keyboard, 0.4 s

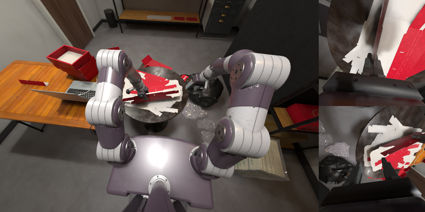R 214 552 464, -31 93 20, -95 -29 -10, 56. L -107 686 475, 17 98 5, -7 -4 100, 5. Camera 776, 0 86 51, 100 0 0

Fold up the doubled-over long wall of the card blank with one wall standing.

R> d1 L> d23 r8 w1 k1 j16 x1
